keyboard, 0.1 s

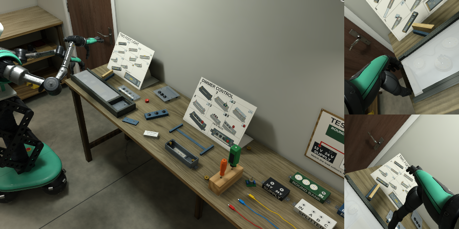R -515 1070 2031, 27 94 22, 41 -32 86, 96, tips 15 -36 106, 21 129 107, 4 130 108, -13 131 104, -30 123 86. L -691 1306 2160, 0 100 0, -75 0 -66, 70, tips 15 -2 125, 20 -87 125, 4 -87 125, -13 -88 122, -28 -89 109. Base. Camera 2232, 1 62 78, 100 -2 0

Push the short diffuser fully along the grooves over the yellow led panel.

L> d3 s4 x15
